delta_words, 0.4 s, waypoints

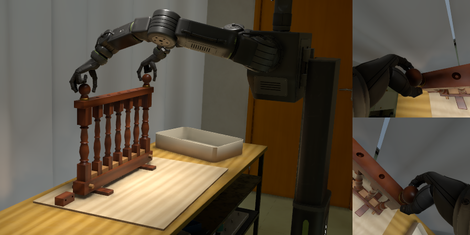R -122 239 2167, 3 100 0, -96 3 28, 51, tips 13 8 105, 20 71 105, 6 72 105, -8 34 52, -18 33 47. L -326 239 1718, 2 100 0, 100 -2 6, 51, tips 13 -8 104, 20 -71 106, 5 -71 106, -8 -34 54, -18 -33 47. Base. Camera 658, 1 19 98, 100 -4 0

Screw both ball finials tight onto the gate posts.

R left 2 away 4 ccw 34 tipleft 1 close 2t500500500i500499500m500498500r500500502l500500503 L left 1 up 1 away 2 ccw 35 tipleft 1 close 1t500500500i500501500m500501500r500500501l500501502 B500500500
